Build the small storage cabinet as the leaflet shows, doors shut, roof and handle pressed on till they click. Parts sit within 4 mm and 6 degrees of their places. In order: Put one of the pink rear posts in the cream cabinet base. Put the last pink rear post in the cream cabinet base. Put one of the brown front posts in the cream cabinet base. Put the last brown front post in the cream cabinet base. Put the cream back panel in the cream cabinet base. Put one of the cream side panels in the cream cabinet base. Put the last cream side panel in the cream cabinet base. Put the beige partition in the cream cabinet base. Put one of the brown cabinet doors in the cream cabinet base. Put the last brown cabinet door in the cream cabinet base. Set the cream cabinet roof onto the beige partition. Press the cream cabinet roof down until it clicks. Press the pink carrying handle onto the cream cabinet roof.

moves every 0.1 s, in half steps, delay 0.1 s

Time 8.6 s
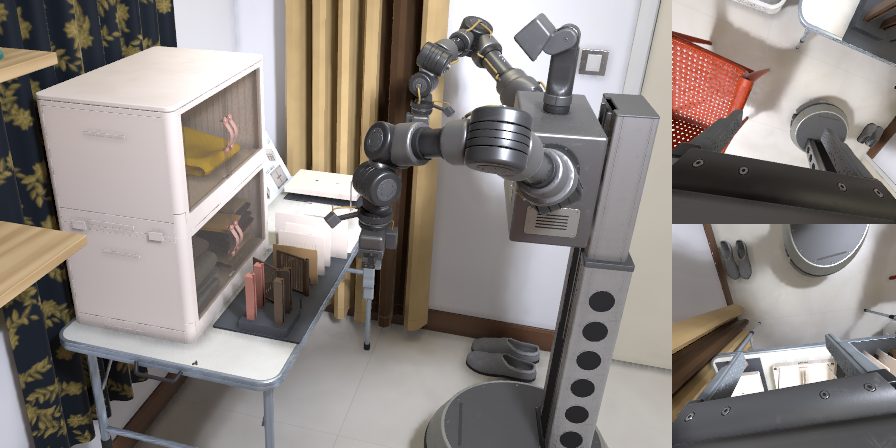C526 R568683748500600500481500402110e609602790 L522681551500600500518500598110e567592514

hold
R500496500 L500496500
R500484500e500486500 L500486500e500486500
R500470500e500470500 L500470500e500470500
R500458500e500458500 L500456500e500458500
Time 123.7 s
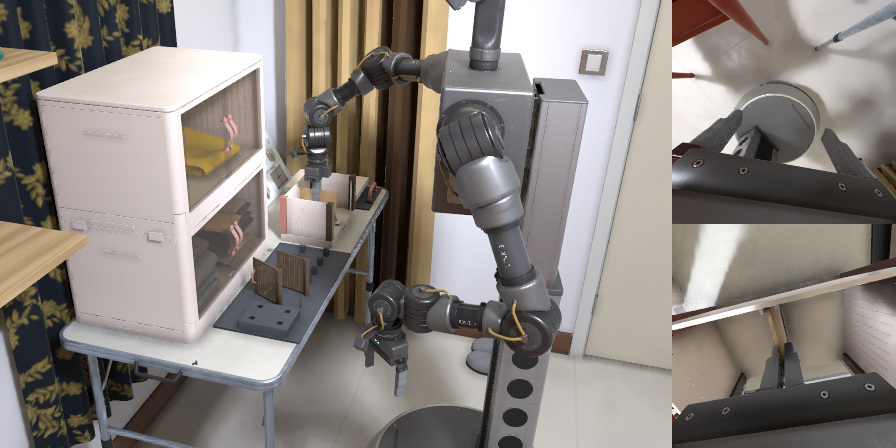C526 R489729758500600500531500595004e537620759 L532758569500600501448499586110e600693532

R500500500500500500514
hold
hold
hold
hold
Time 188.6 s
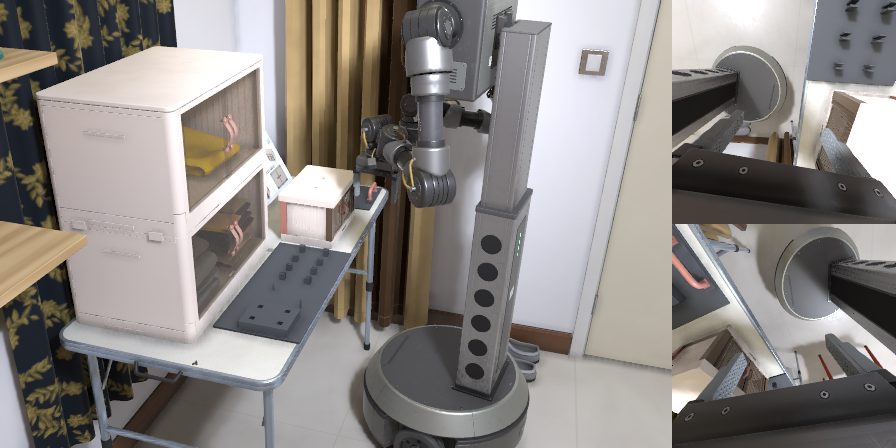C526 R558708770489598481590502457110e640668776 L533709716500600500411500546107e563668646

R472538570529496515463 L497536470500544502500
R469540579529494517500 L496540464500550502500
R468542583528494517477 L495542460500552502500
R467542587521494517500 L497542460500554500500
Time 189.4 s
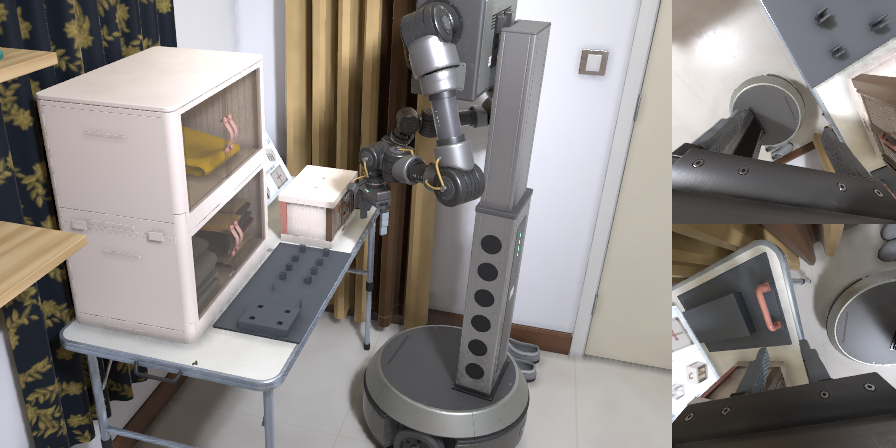C526 R545725802467594512589535470043e640667802 L531725702500600501459499591107e580664641

R481534554501494506500 L498516486500522500500
R488530535501496504500 L499510492498512500500
R494524521501498504500 L499506496498506500500
R498516511
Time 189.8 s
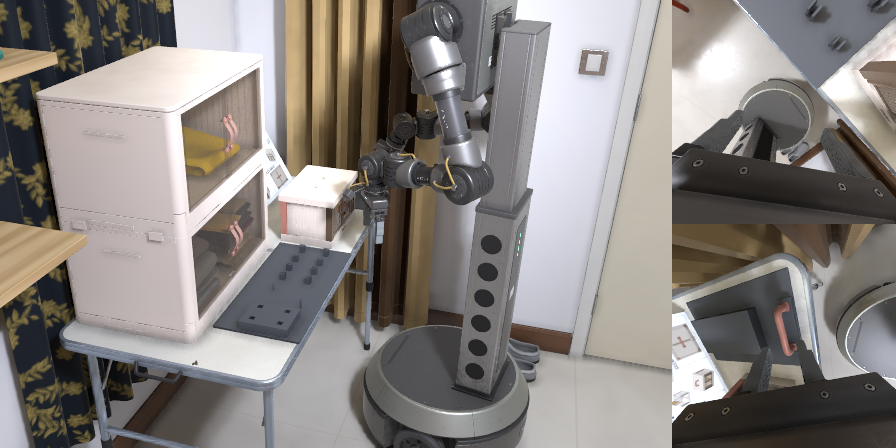C526 R541732813463592511588539474034e637669798 L531729698500600501476499597107e585663642

R498508502500500500497
R500502500
hold
hold
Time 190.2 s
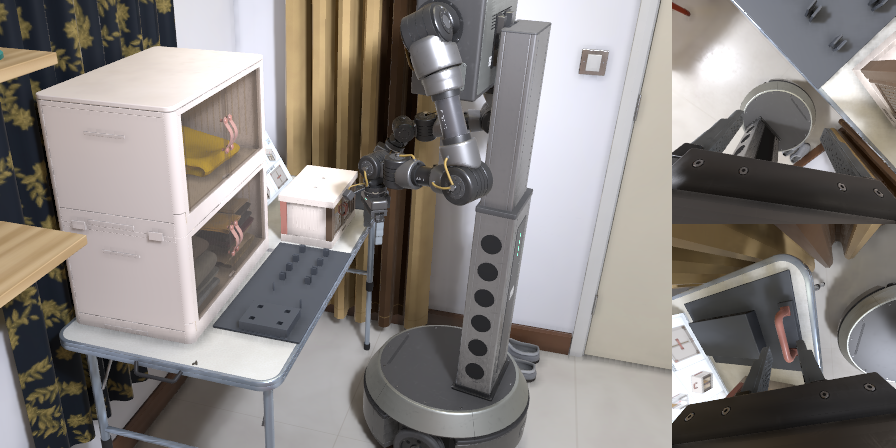C526 R540734815462592511588540475031e636669798 L531729698500600501477499597107e584663642

hold
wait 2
R494512501
R487524504
R483534505
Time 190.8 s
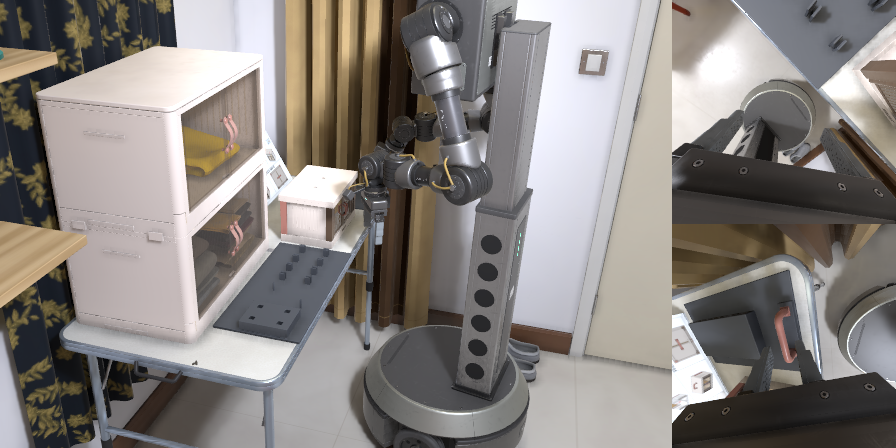C526 R540735815462592511588540475031e636669798 L531729698500600501477499597107e584663642

R483536505
R489530504
R492520503
R496510501
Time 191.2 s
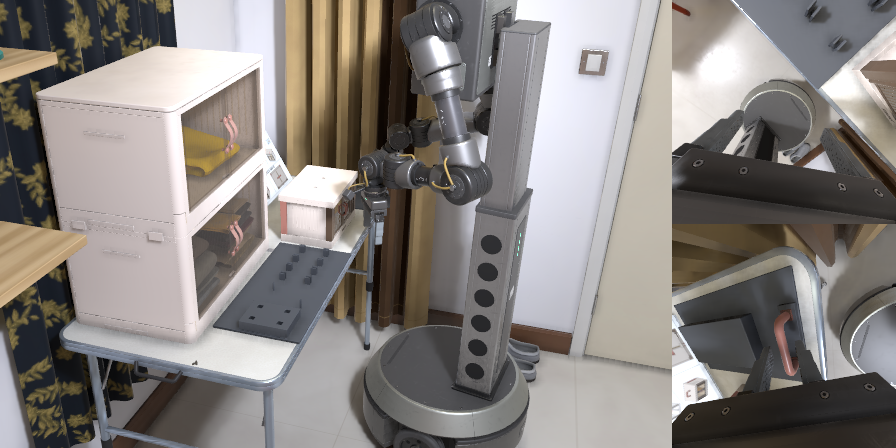C526 R537742816462592511588539475031e631670800 L531729698500600501477499597107e584663642

hold
hold
R500500500500500500469
hold
hold
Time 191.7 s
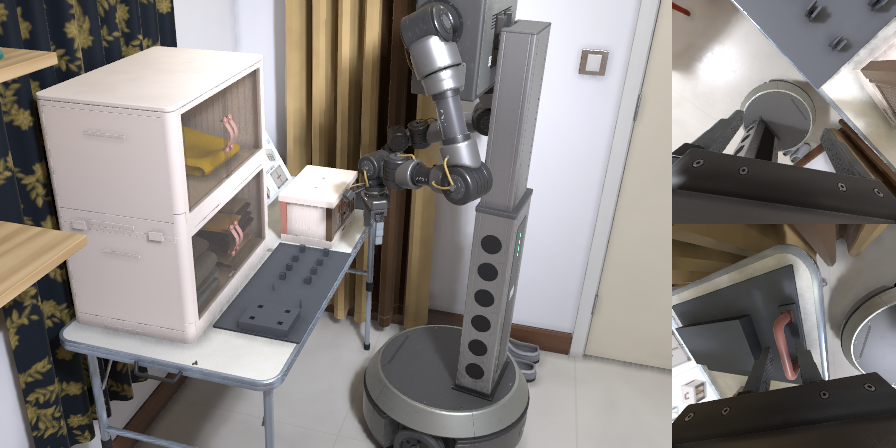C526 R536743816462592511588540475031e631670800 L531729698500600501477499597107e584663642

hold
hold
hold
R500496500
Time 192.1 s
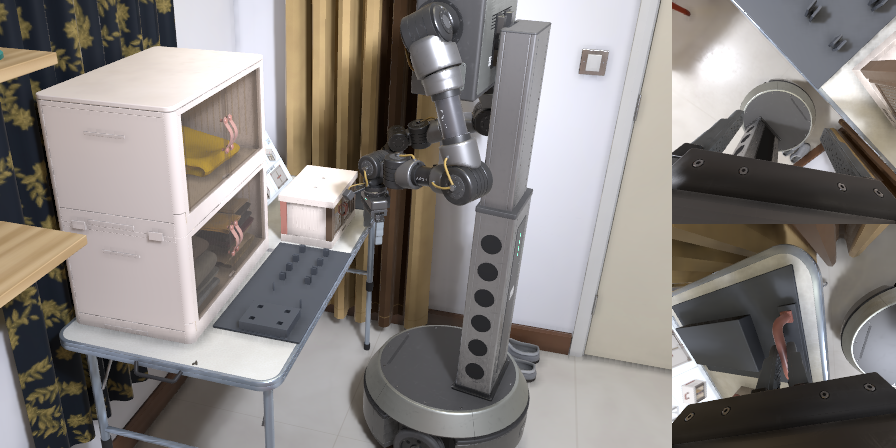C526 R536743816462592511588540475010e631670800 L531729698500600501477499597107e584663642

R500478498
R497454496
R488434492498500502500
R479426485e494504479
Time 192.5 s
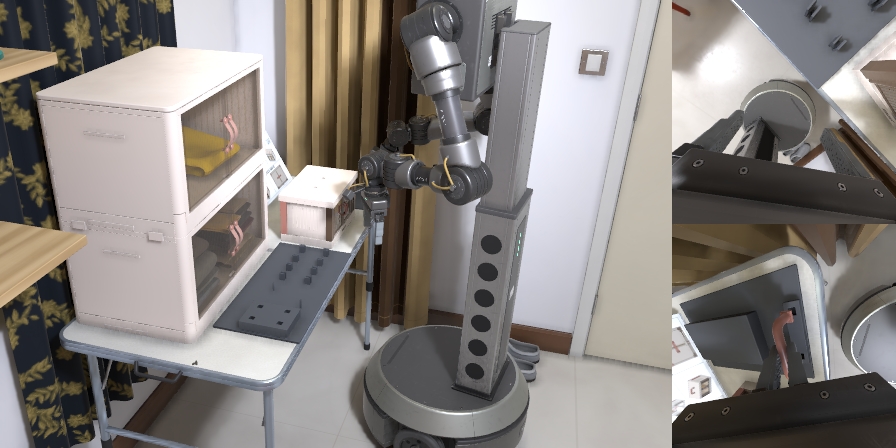C526 R536737815462592511588540475010e632670800 L531729698500600501477500597107e584663642

R469420475496500503500
R461416466
R452418460496500501500
R447422453496498501500
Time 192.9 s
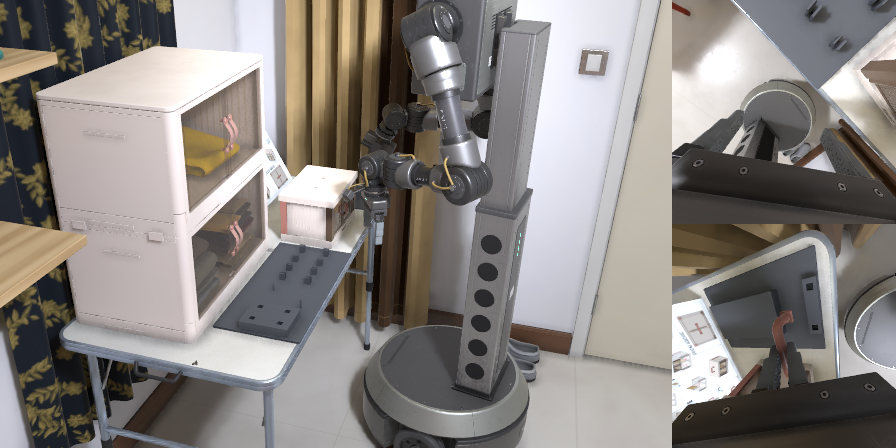C526 R529720810460591509588541474010e629671795 L531729698500600501477499597107e584663642

R446428447
R444434439498500502500
R442444435
R441452429
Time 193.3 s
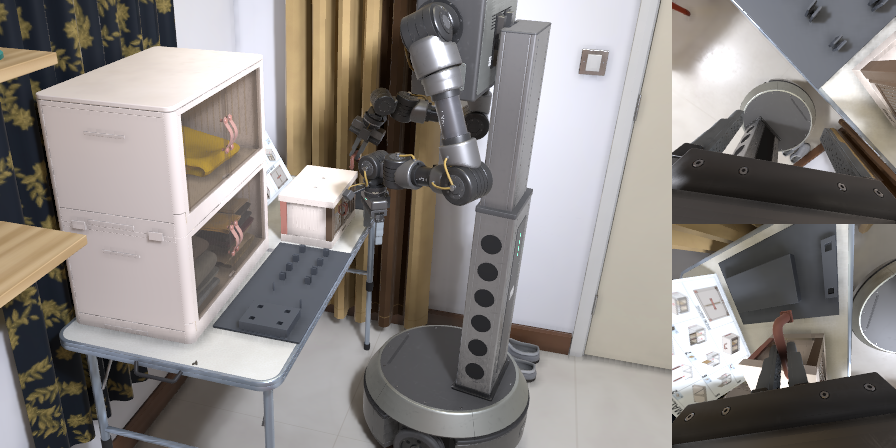C526 R518705798459591507587541473010e617672793 L531729698500600501477499597107e584663642

R440462423
R438472418500502498500
R440482415
R442488413502502500500
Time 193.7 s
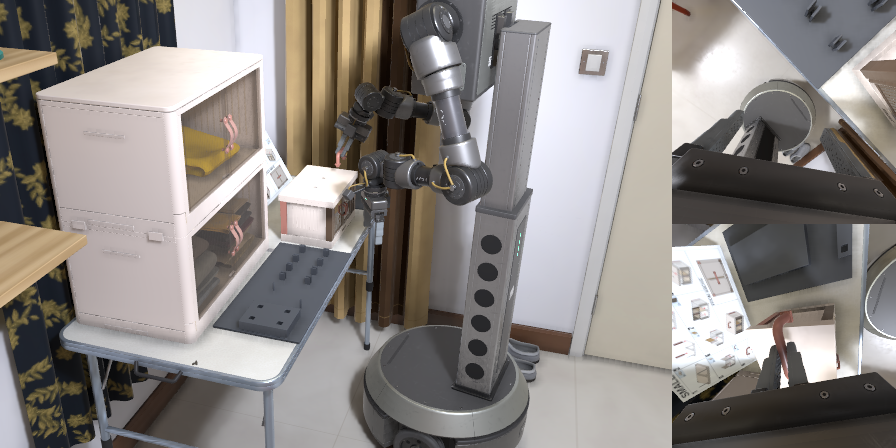C526 R505698782460591508587541473010e601670799 L531729698500600501477500597107e584663642

R446496416504502499500
R449502420504502497500
R455510429
R465516441502500498500
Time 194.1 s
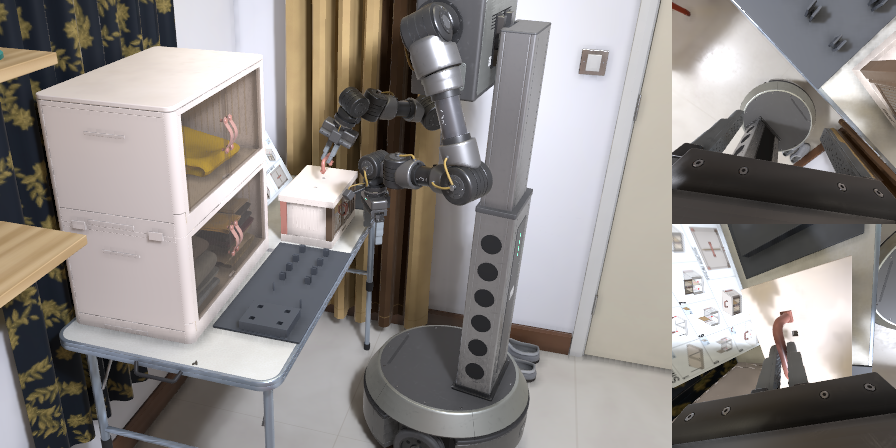C526 R494698764461592511587540472010e582665798 L531729698500600500477500597107e584663642

R477518461
R488516478500500500500
R495512493
R500508498
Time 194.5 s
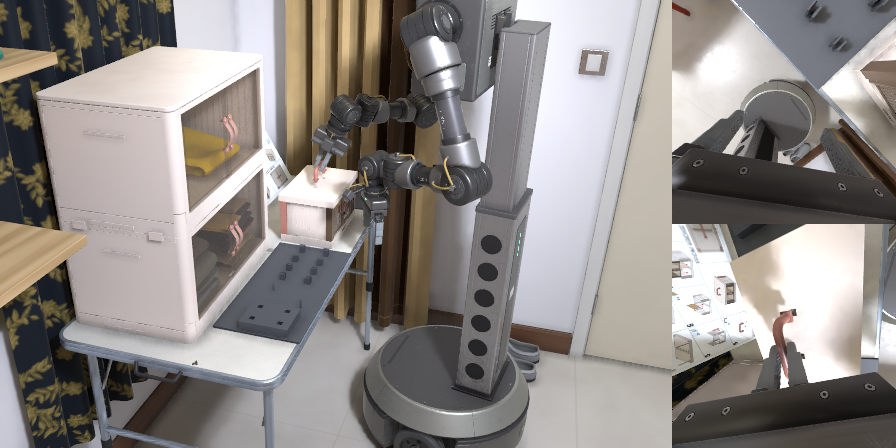C526 R490701757462592512588540472010e574662794 L531729698500600501477499597107e584663642

R500504500
hold
hold
R500500500
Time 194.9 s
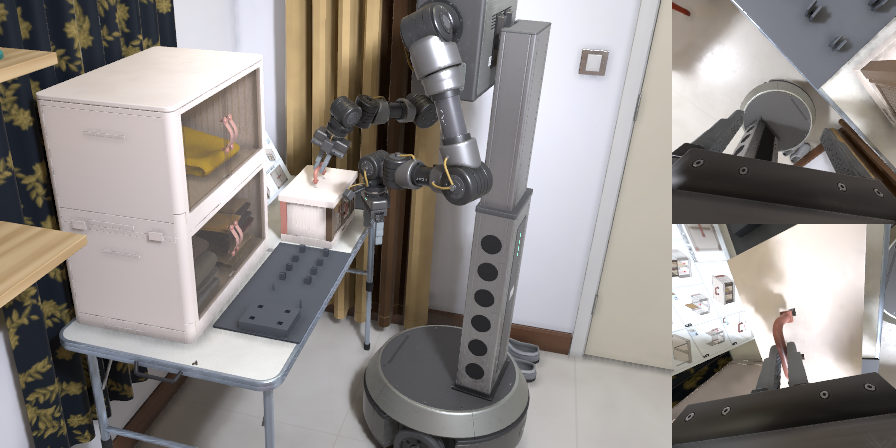C526 R490702757462592512587540472010e574662794 L531729698500600501477499597107e584663642

R502504500
R502508500500502500500
R502510500
R500508500
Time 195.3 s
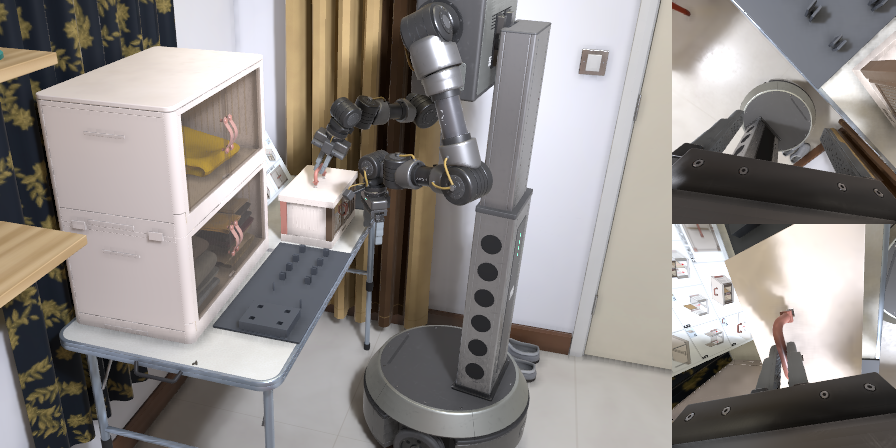C526 R490703757462592512587540472010e574662794 L531729698500600501477499597107e584663642

R502510500
R502510502
R500510502
R500510500
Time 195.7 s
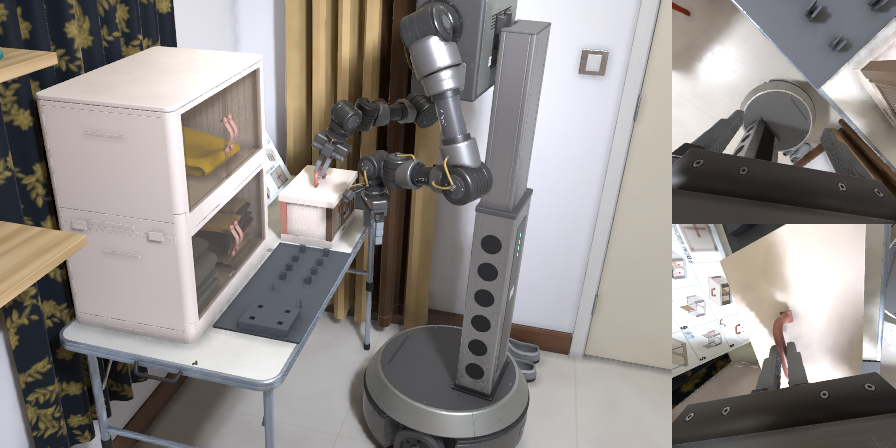C526 R490705757462592512587540472010e574662795 L531729698500600501477499597107e584663642

R500500500
hold
hold
hold
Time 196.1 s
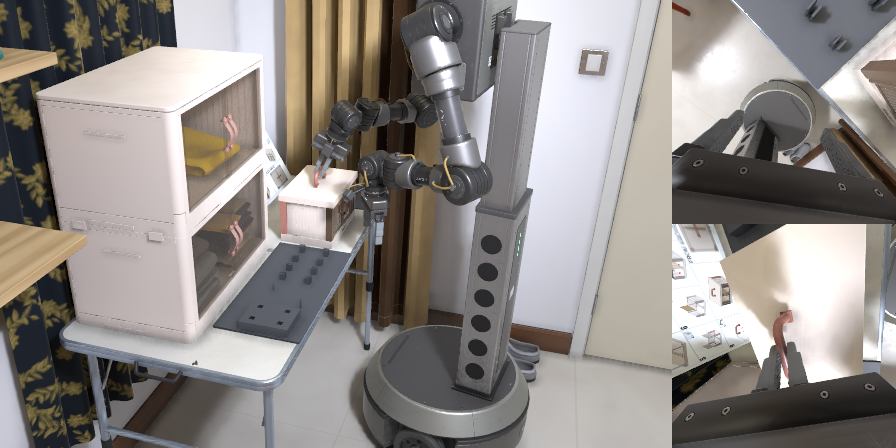C526 R490705757462592512587540472010e574662795 L531729698500600501477499597107e584663642

hold
hold
hold
R500498500
hold
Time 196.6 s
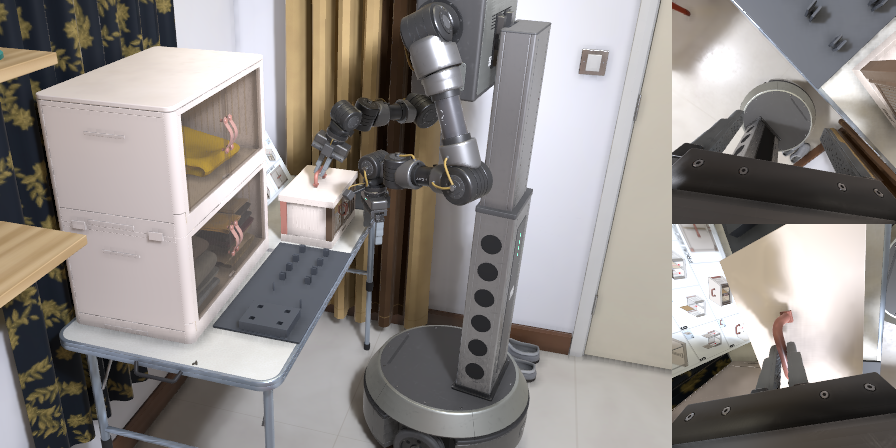C526 R490705757462592512587540472010e574662795 L531729698500600501477499597107e584663642

R500496500
R500494500
hold
R500496500
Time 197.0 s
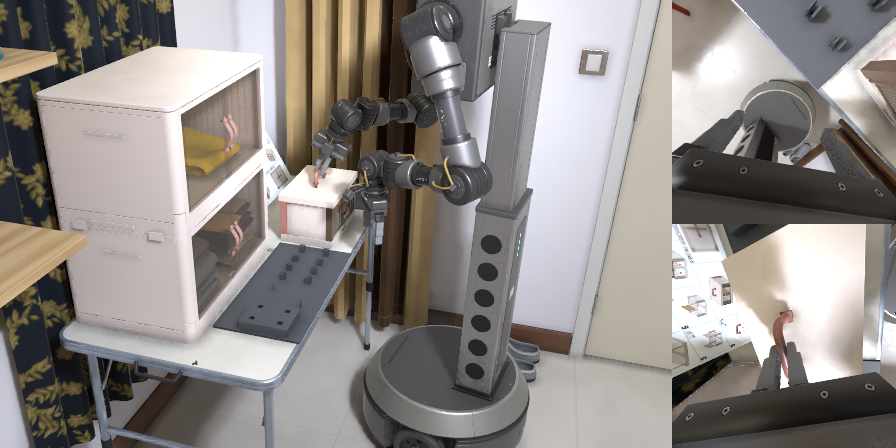C526 R490704757462592512587540472010e574662795 L531729698500600501477499597107e584663642

R500496500
R500496500
R500496500
R500496500
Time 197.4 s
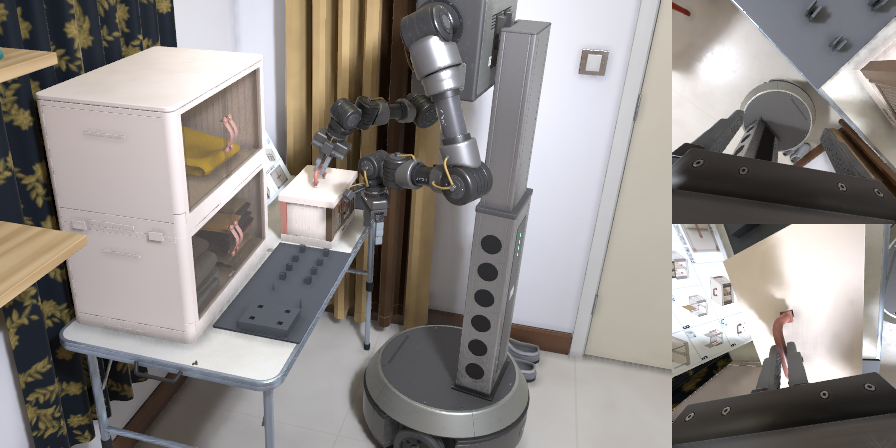C526 R490704757462592512587540472010e574662794 L531729698500600501477499597107e584663642

R500494500
hold
hold
hold
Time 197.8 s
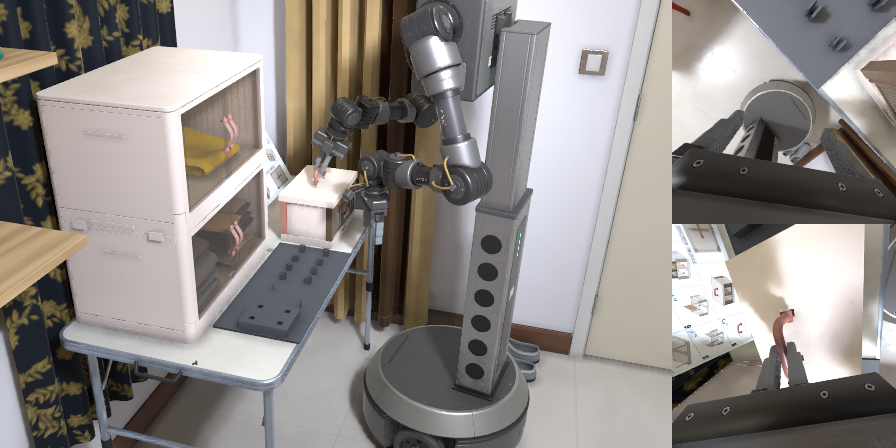C526 R490703757462592512587540472010e574662794 L531729698500600501477499597107e584663642

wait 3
R500502500502500502500
R500502500503500504500
R500504502
R502506502500500502500
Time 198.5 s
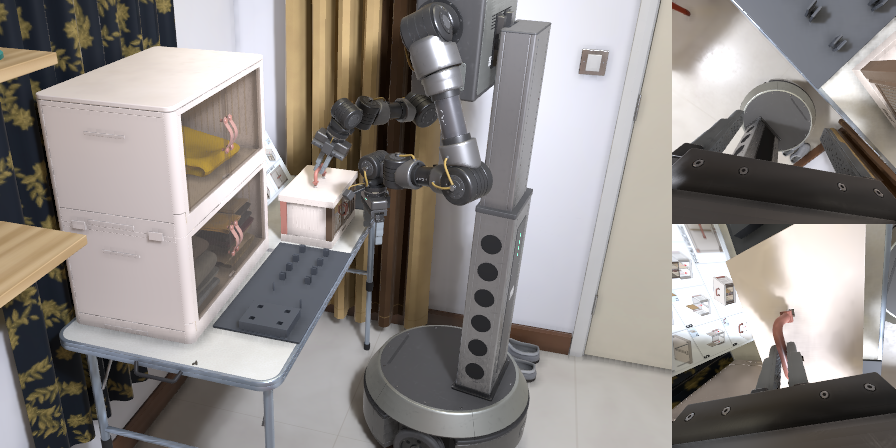C526 R490703757461591513587541472010e573661795 L531729698500600501477499597107e584663642

R502508500500500502500
R500508500
R500510500
R500510500
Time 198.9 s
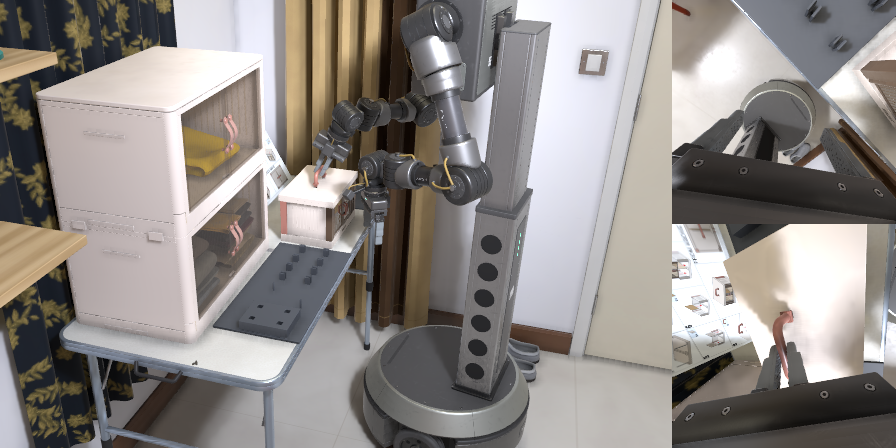C526 R490705757460591513586542472010e573661797 L531729698500600501477499597107e584663642

R500510500
R500512500
R500508500
R500500500
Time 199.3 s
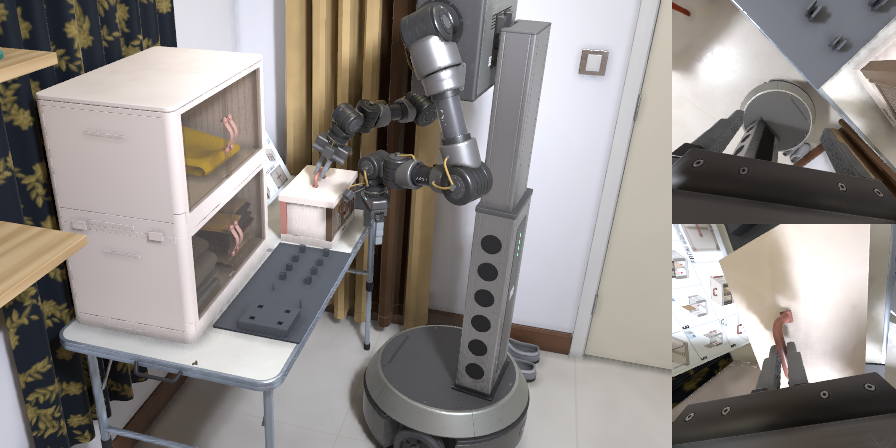C526 R490706757460590513586543472010e573661797 L531729698500600501477499597107e584663642

hold
R500500500
hold
hold
hold
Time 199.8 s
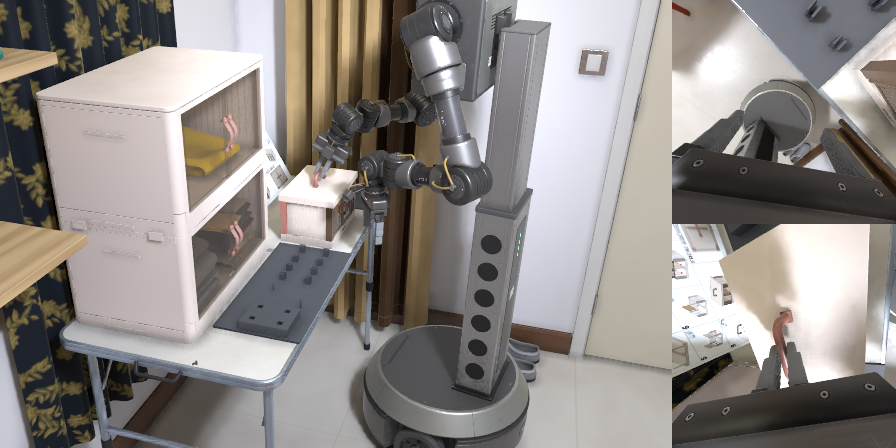C526 R490706757460591513586542472010e574661797 L531729698500600501477499597107e584663642

hold
R500504500
R500510500
R500514500
R500518500
R500522502
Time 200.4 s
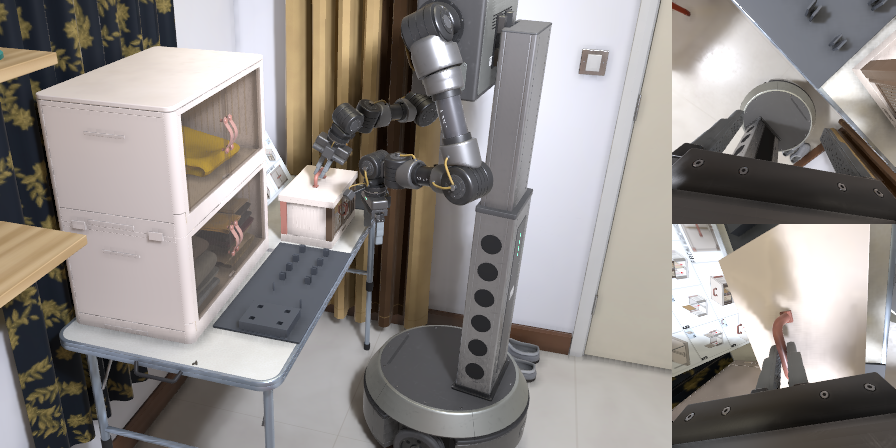C526 R490707757459590513586543472010e573661797 L531729698500600501477499597107e584663642

R500526500
R502530500
R502536500
R498502500500500498500
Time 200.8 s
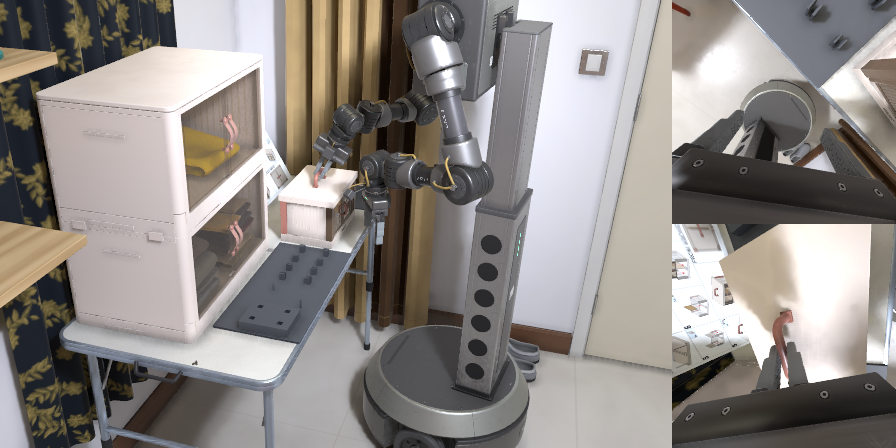C526 R490707757458590514585544472010e573661798 L532729698500600501477499597107e584663642

R500502500
R500502500499500496500
hold
hold
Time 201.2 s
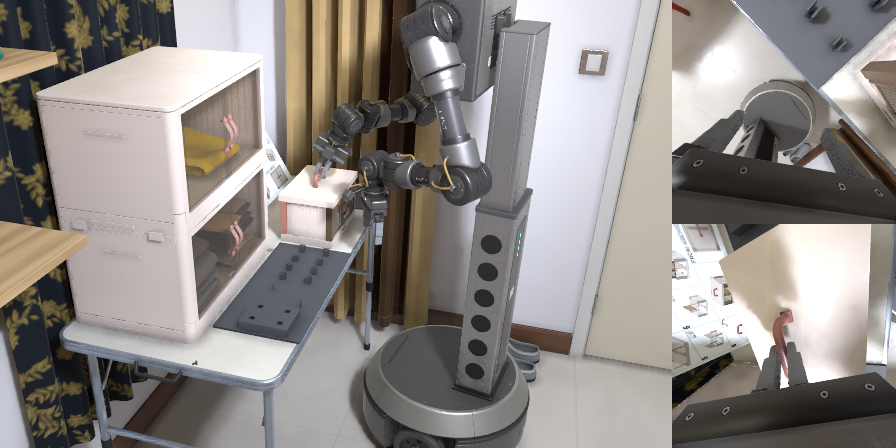C526 R490707757459590513586543472010e574661798 L531729698500600501477499597107e584663642

hold
R502500500500500498500
hold
R502498500
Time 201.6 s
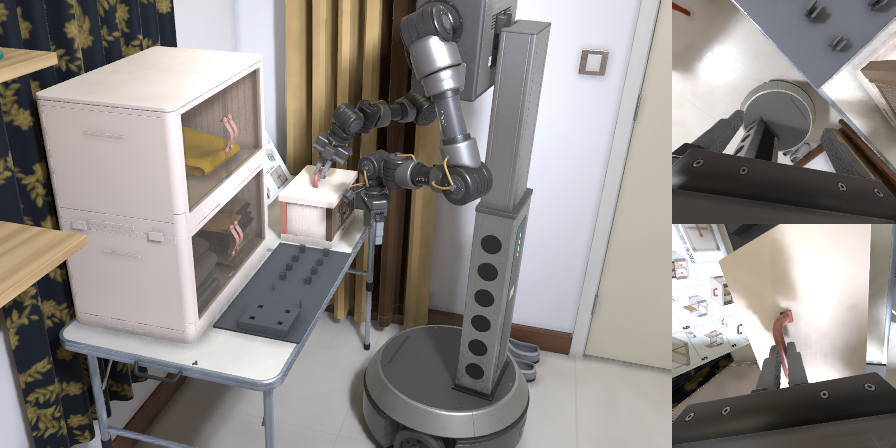C526 R490707757459590513586543472010e573661798 L531729698500600501477499597107e584663642

hold
hold
R502496500
hold
hold
hold
R502500500500500500500
hold
hold
hold
R500500500
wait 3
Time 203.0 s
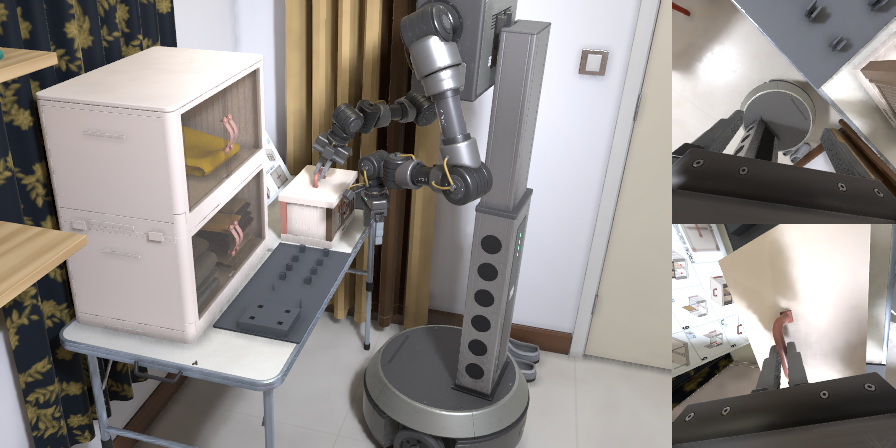C526 R490707757459590513586543472010e574661797 L531729698500600501477499597107e584663642

R500500500500500500524
hold
hold
hold
hold
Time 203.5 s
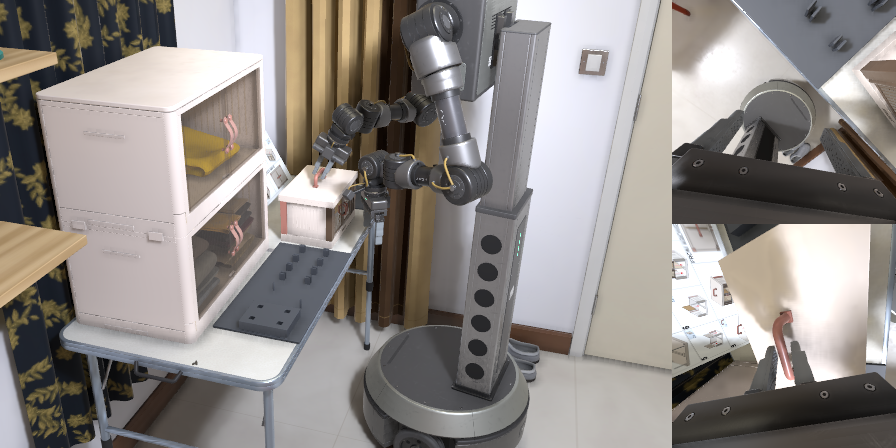C526 R490707757459590513586543472027e574661797 L531729698500600501477499597107e584663642

hold
R504496499500500500509
R515480495
R526466489502500502517
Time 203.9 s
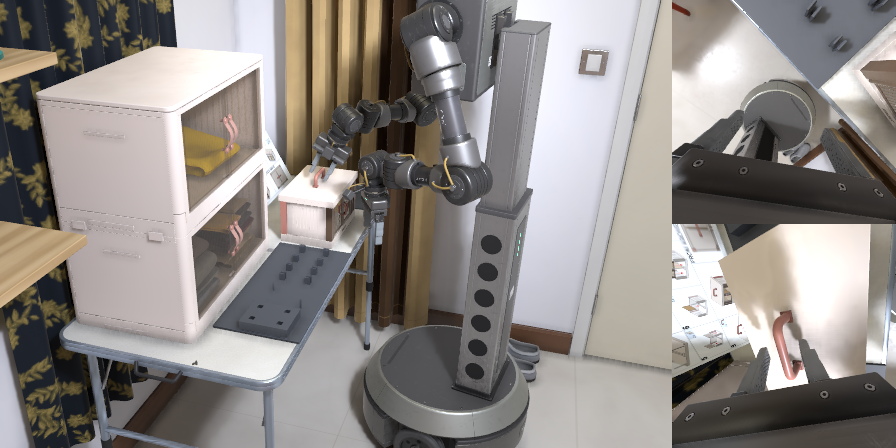C526 R490706757459590513586543472043e574661797 L531729698500600501477499597107e584663642

R541462480505500505500
R554468474506500509525
R565478468506500511500
R571488463506500513526
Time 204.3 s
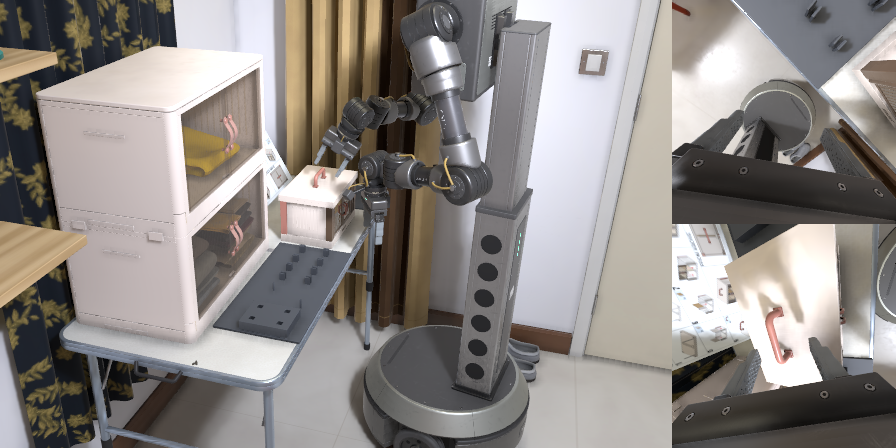C526 R498699753456588515584547473074e574661802 L531729698500600501477499597107e584663642

R567496464506500513500
R561500469508502513512
R547500477506502509500
R532500484503500506500
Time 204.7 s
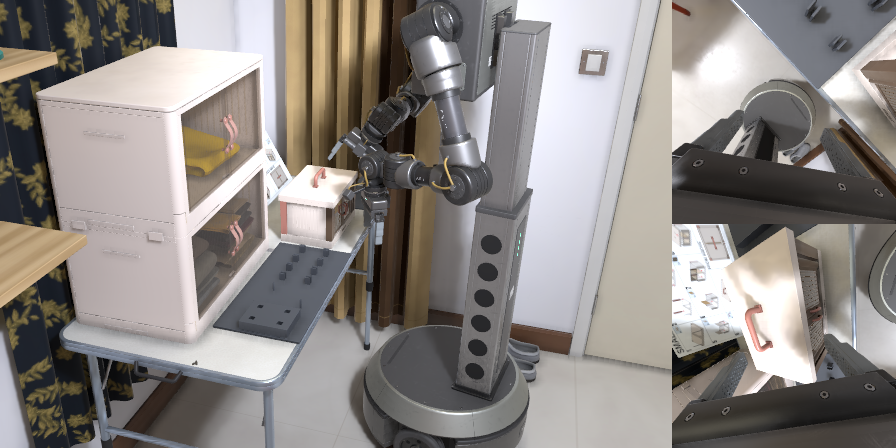C526 R512698746447583520579556475109e567655808 L531729698500600501477500597107e584663642

R519500491503500504500
R511500494
hold
hold
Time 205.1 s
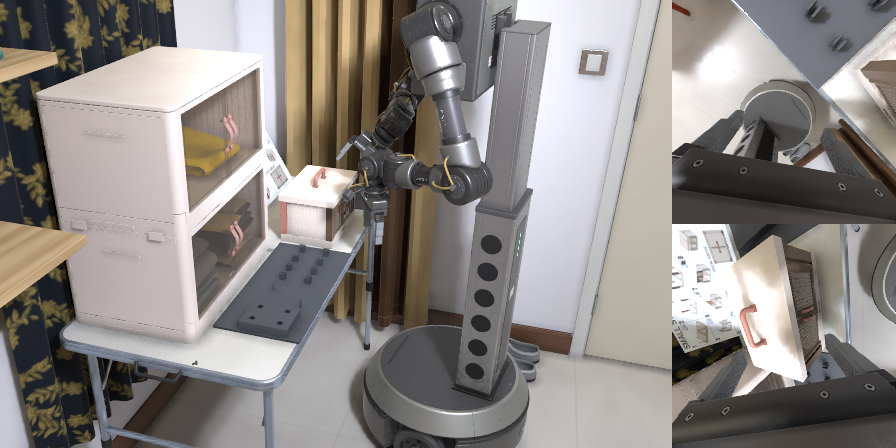C526 R517698744444580522577560476109e564653808 L531729698500600501477499597107e584663642

hold
hold
hold
hold
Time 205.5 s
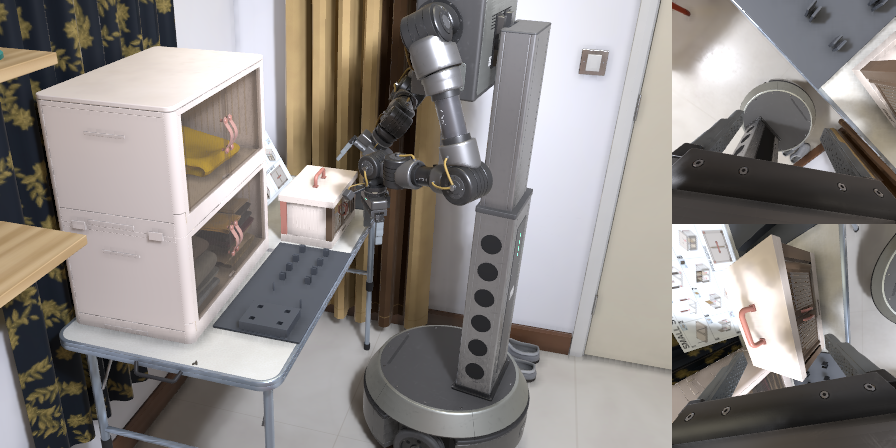C526 R517698744445580522577559476109e564653808 L531729698500600501477499597107e584663642

hold
hold
hold
hold
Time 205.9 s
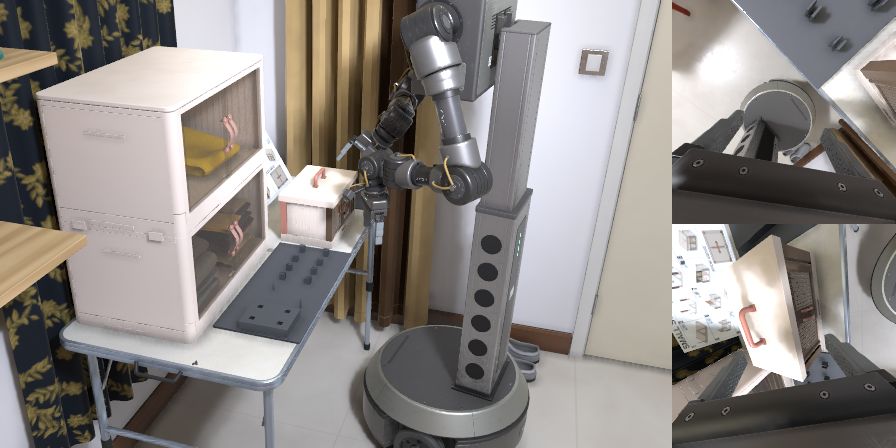C526 R517698744445580522577559476109e564653808 L531729698500600501477499597107e584663642

done
